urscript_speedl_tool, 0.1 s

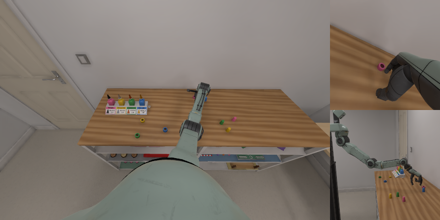R 285 709 718, 0 100 1, 34 -1 94, 38, tips 20 17 149, 20 95 150, 8 52 90, -13 48 79. Base. Head 5 50. Camera 759, 0 77 64, 100 0 0

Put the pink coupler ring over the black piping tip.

speedl(in_tool([0.000, 0.000, 0.000, 0.00, 0.00, 0.00]), a=5)
rq_move(171)
set_thumb([0.000, 0.000, 0.000])
set_index([0.000, 0.000, 0.000])
set_middle([0.000, 0.000, 0.000])
set_ring([0.000, 0.000, 0.000])
set_base([0.185, 0.000, 0.00])
set_head([0.00, 0.00])
